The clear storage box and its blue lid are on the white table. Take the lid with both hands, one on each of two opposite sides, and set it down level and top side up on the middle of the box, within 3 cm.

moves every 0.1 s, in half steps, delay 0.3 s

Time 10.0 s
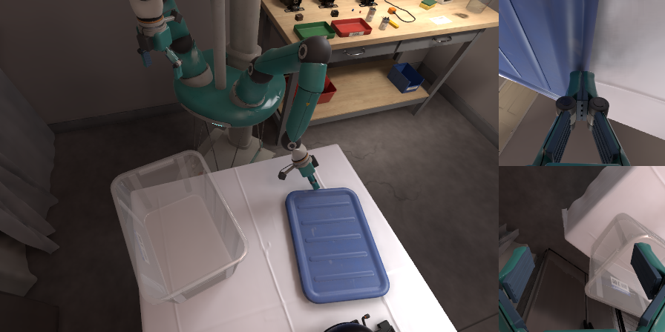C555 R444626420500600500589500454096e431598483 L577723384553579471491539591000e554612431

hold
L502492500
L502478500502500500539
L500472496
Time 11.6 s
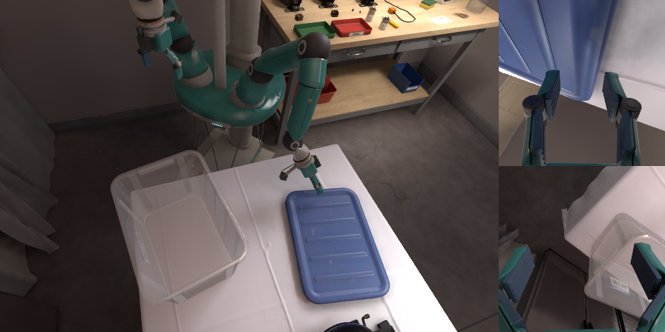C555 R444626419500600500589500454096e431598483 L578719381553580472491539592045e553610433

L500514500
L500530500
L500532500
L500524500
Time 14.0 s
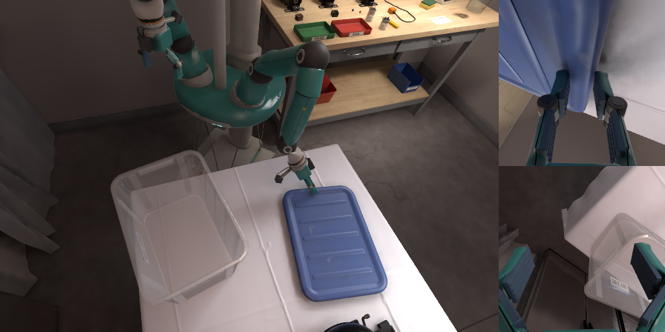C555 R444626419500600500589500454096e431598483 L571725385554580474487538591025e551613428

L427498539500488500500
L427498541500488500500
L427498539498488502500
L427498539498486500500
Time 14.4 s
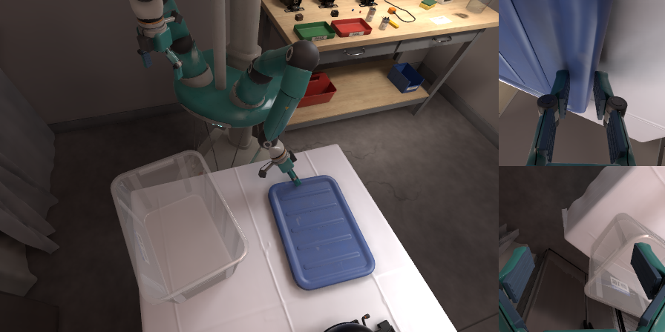C555 R444626419500600500589500454096e431598483 L557725393557580479479539590025e544612426

L427498537500486500500
L427498537500486500500
L425498537500486502500
L425498537500486502500
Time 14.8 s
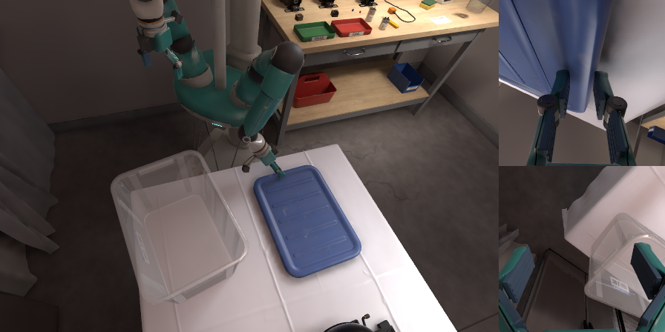C555 R444626419500600500589500454096e431598483 L541725402559579485469539587025e533612423

L428498535498486500500
L428498535498488500500
L426498535498488500500
L428496535500486500500
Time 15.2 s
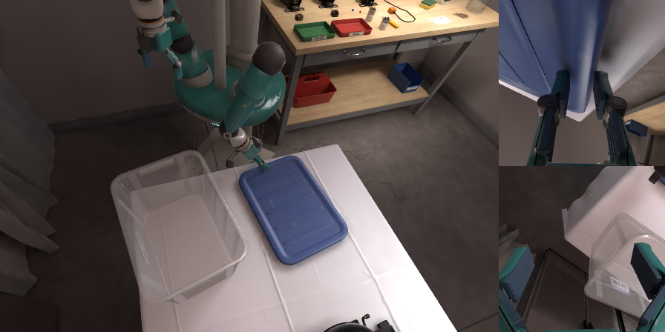C555 R444626419500600500589500454096e431598483 L522725411560580493459539582025e516613421

L436496530500486502500
L448496525498490502500
L463494518498494500500
L475494512498496498500
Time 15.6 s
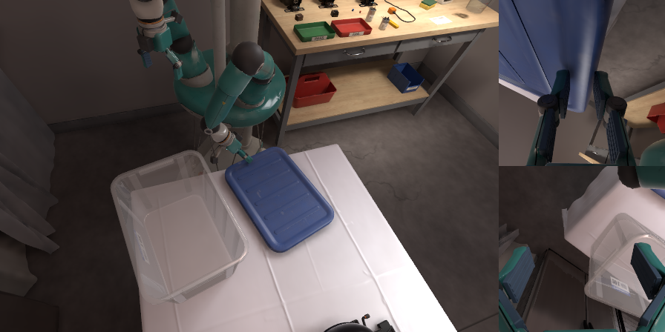C555 R444626419500600500589500454096e431598483 L508725418561580498451539578024e505613423

L488494507498496498500
hold
L500496500
hold
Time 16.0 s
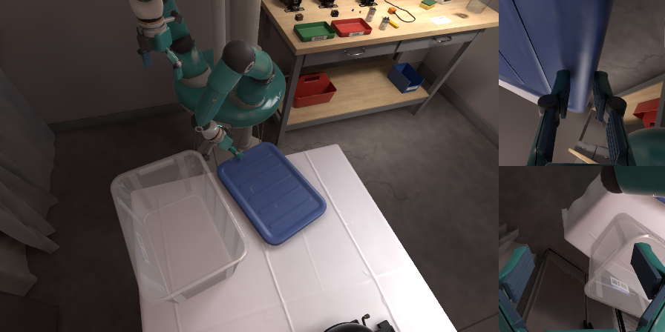C555 R444626419500600500589500454096e431598483 L500725421560580501447538576024e498614425

L502498500498500498521
hold
hold
hold
hold
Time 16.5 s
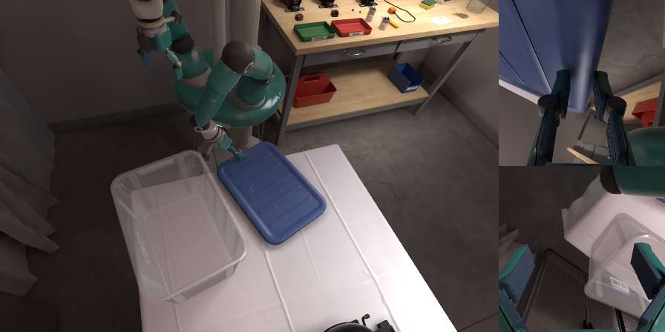C555 R444626419500600500589500454096e431598483 L500725421560580502447538576024e498614425

hold
hold
hold
hold
hold
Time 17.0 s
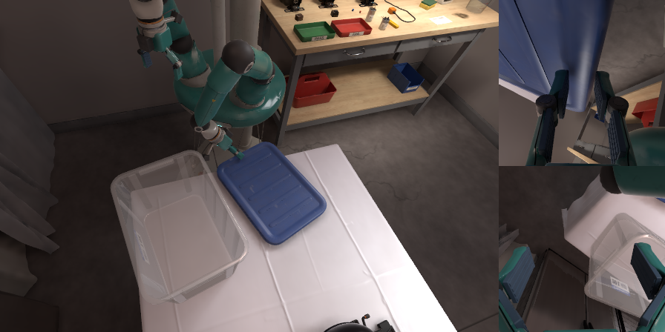C555 R444626419500600500589500454096e431598483 L500725421560580501447539575037e498614425

R502500500500500498497 L500492500
R506510498505494490500 L500462500
R514524497509488479500 L502434500502498502500
R523540491514484465491 L516450495510490507500
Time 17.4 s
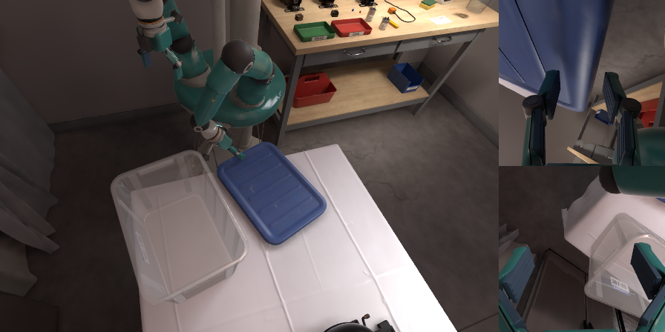C555 R444626419501600500589500454096e431598483 L500724421561579501447539575045e498614425

R529552488521482453488 L535482488517478513500
R533556484524486445500 L549496479523468520500
R533552484524492443494 L556494476525462524500
R533548488522500445500 L558490476520460527500
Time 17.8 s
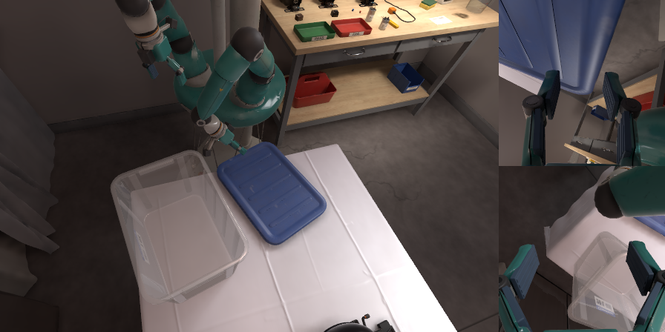C555 R449635418525596513591481463081e427603477 L504715420555582511439531573045e509607428

R533548488524506445492 L560488476516460531500
R531548486526510446500 L560486474512460533500
R529548484525516450493 L560484472508458533500
R529546486525524452500 L562484470502458532500
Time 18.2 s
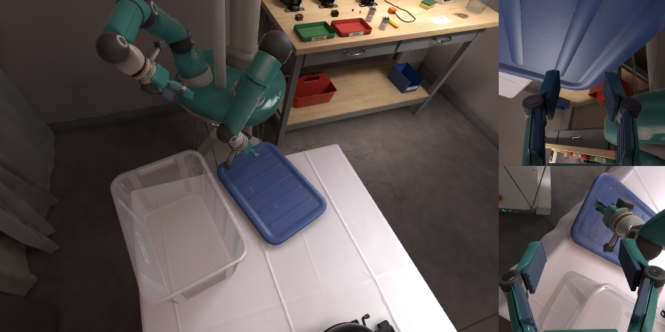C555 R455645415557578527580455460074e422609471 L515714415534587536418508557045e524607427

R531544486527528454493 L564484470496458532500
R529544484529532460500 L562484470490456529500
R527546484530536464493 L562486468486456525500
R527548484530540468500 L564488468483456521500
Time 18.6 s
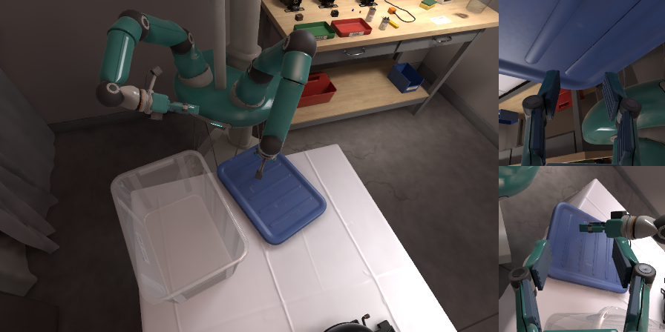C555 R462656411585544529552439440062e414618466 L528711408497589545405483528045e542607430

R527548484532542472494 L566490466479454519500
R525550482534542476500 L566492464475454514500
R523552481535544480500 L566496464471454508500
R523554483535544484500 L566500464472454502500
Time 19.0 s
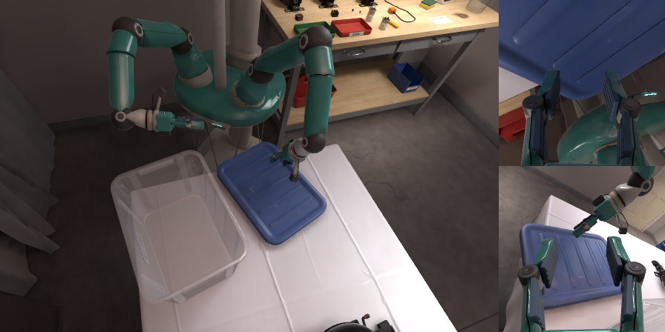C555 R468667407599514509515446417050e409623464 L543708401467590528406466498045e554607436

R525556484537544488500 L568504464472454498500
R523558481539544492500 L568510464470454492500
R521560481540544495500 L568514464473456486500
R521562483542544499500 L564518468477460484500
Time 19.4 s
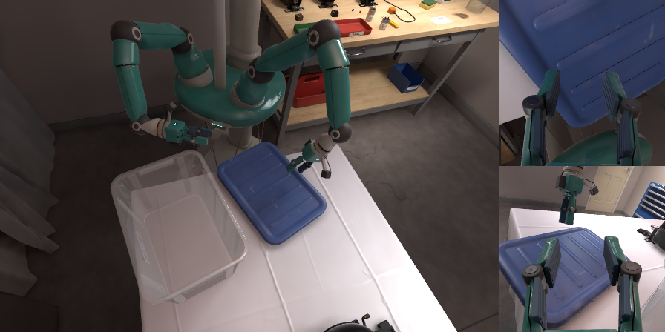C555 R473680403597501478479471407046e406625463 L558708392458590495413458473045e561606443

R521568483544542501500 L556520474479464485500
R521570483544540503500 L543518481485472485500
R519570485544538505500 L531514486491480487500
R517564489540532507500 L517506491494490494500
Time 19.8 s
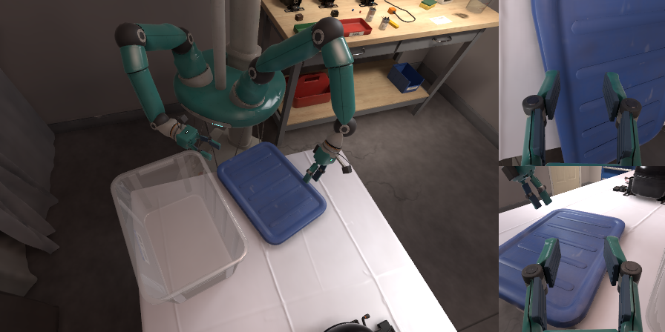C555 R478694399585510449448502415046e410626461 L572712385473590465421458454045e564606447

R513554491534526506500 L504500498498496498500
R509538493526520504500
R506526494518514503500
R504512496510508503500
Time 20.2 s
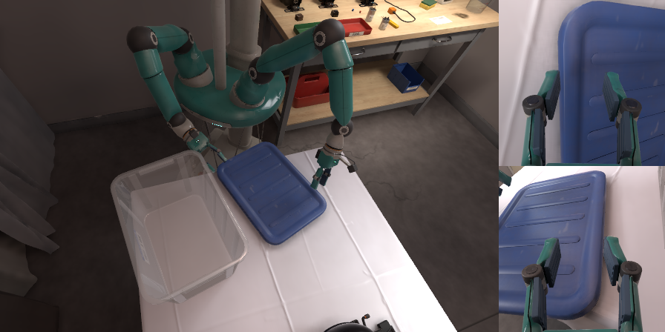C555 R482711396567534434426525437046e422627458 L578715382484589457425461447045e565607446

L500498500
hold
hold
hold
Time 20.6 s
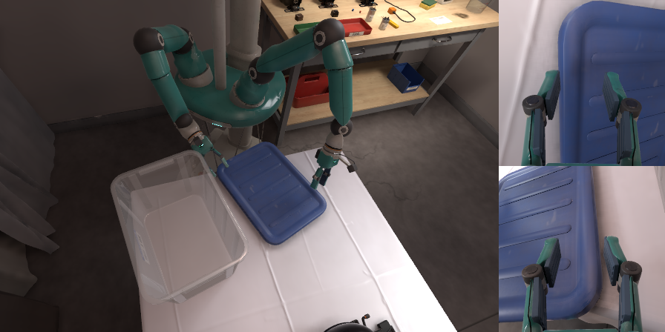C555 R483715395562540433422529445046e425627457 L578715382485589457425461447045e565607446

hold
R500496502
hold
R500496500
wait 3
R504526500 L502526500
R508552499 L504552498
R508554497 L504554498
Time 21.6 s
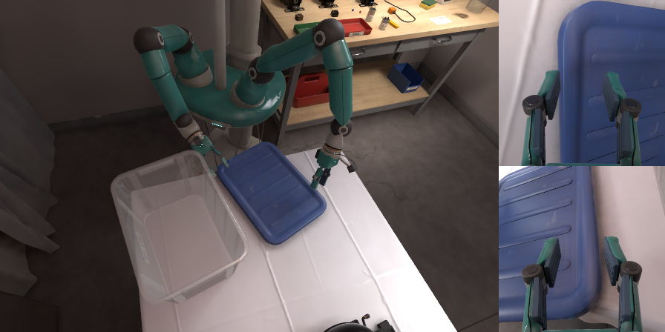C555 R483715395562540433422529445046e425626458 L578715382484589457425461447045e565607446

R502538498 L502538500
R498518502 L500518502
R500504502 L500504502
hold
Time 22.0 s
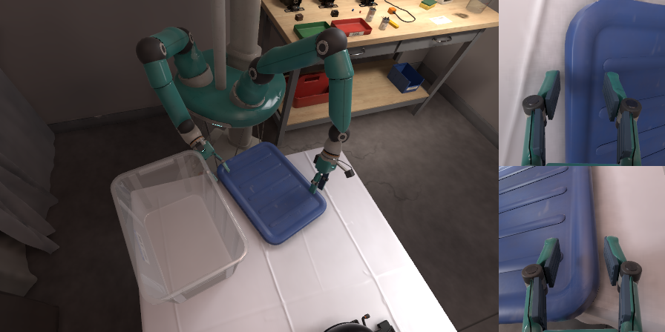C555 R485723394563541433422529445046e427634454 L579724382484589457425461447045e569612442

R500500500500500500460 L500500500500500500460
R500500500500500500460 L500500500500500500460
R500498500500500500460 L500500500500500502460
hold
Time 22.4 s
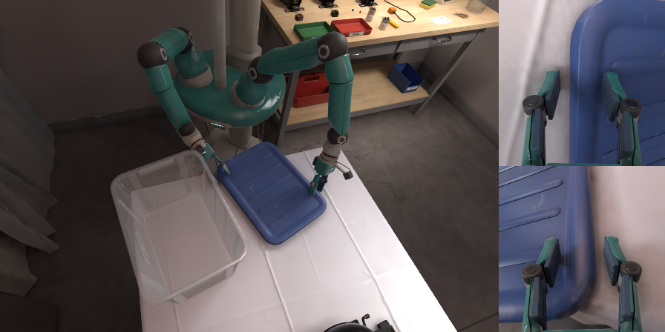C555 R484726394562540433422529445046e427636453 L579726382485589457425461447045e569614441

R500502500502500502460 L500500500500500500461
hold
hold
hold
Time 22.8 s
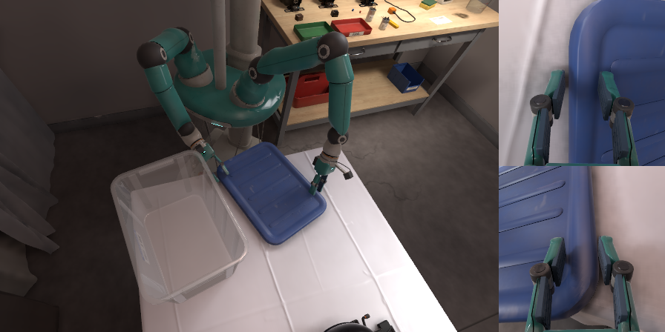C555 R484725394563539433422530444031e426636453 L578726382484588456425460447030e569614441

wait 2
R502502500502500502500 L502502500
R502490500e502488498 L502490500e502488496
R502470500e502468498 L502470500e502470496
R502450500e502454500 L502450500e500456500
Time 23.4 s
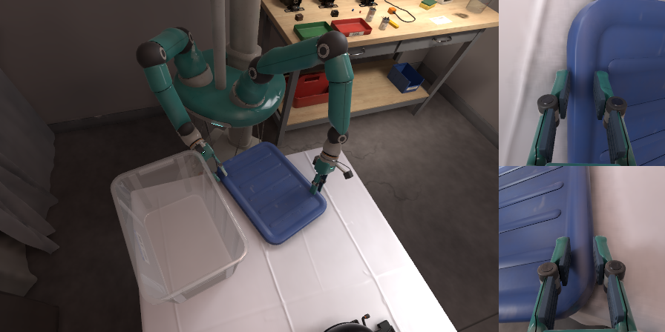C555 R484725394563539433422529444023e426636453 L578726382484588456425460447025e569613441

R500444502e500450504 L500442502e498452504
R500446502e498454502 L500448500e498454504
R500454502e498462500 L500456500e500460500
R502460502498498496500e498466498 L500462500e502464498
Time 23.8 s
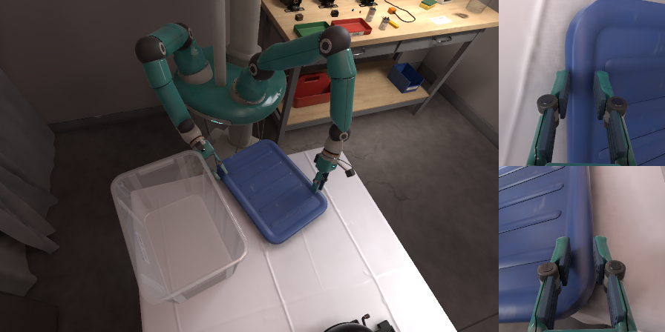C555 R484718394562541433422528445024e427627453 L579718382485589457425461447025e569604442

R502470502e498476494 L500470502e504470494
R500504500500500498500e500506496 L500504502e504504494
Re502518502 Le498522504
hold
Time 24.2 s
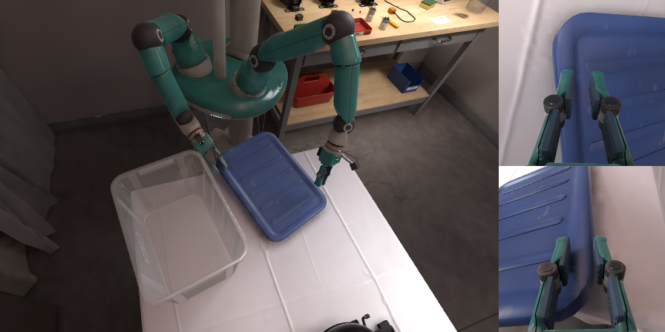C555 R484709394562541433422529445023e427620453 L579710382484589457425461447010e569598442

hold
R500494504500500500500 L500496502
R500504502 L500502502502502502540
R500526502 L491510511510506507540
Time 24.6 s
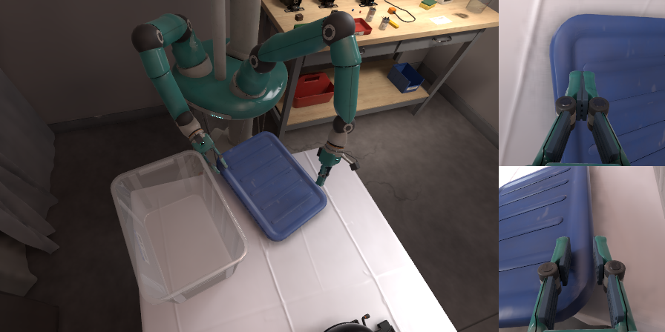C555 R484710394562540433422529445023e427621453 L579711382484589457425461447000e569599442

R498546502 L482520525517508511540
R498554502 L478524531521510513539
R500552500 L480522531519510513500
R500542500 L484518523515508511500
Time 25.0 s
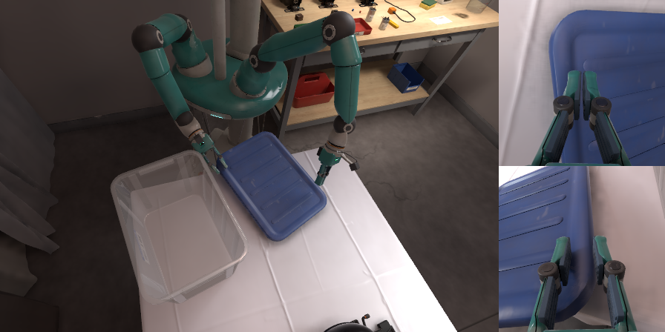C555 R484713394562540433422528444023e426623452 L578712383481590460425461447006e569599441

R498528502 L489512517511506509500
R498512502
hold
hold
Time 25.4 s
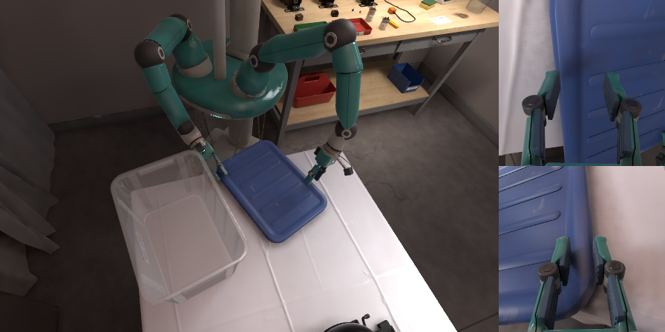C555 R484725394563540433422529444023e426634449 L573717389471592474425461447045e571603439

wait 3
L498498498
hold
hold
R500510502506500502510 L500502500
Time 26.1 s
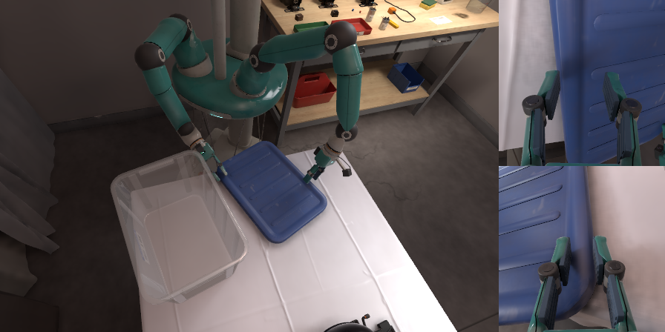C555 R484725394563539433422529444023e426635449 L573718390468592477425461447045e572604438

R500512502506498502508 L502520506502498500500
R500512504504496502500 L501540514502496500500
R500510502502496502500 L499544512500496500500
L502534506
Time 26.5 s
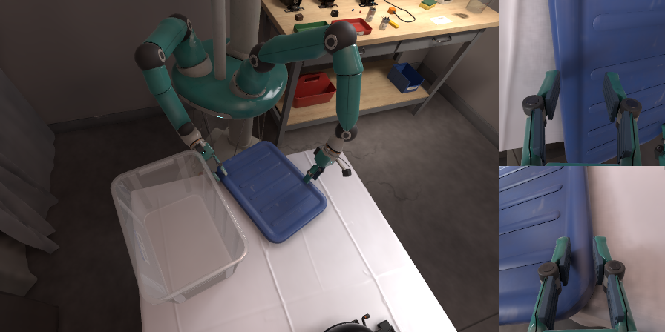C555 R484725394563539433422529444023e426635449 L573718390468592477425461447045e572604438

L502518502500498500500
hold
R504508506504498504469 L498502498500500500460
L498502498500500502460
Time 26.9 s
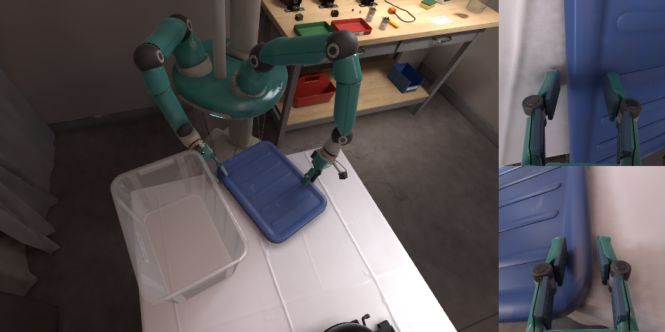C555 R484725394564539434423529443031e425636449 L573727392469592477426461445045e574610436

L498502498500500502460
R498510502 L496502496500500500460
L500504500500500500463
hold
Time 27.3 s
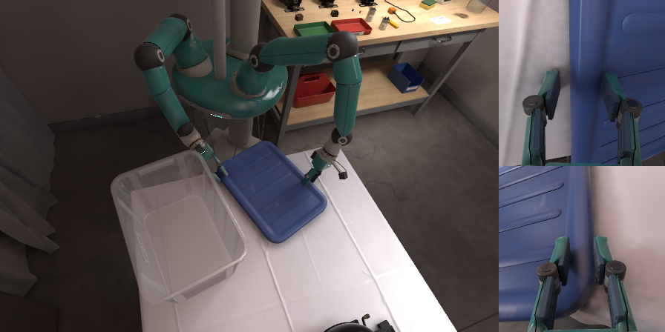C555 R484725394565539435424529442024e425635449 L573727393469592477427461444040e574610436

hold
hold
hold
hold
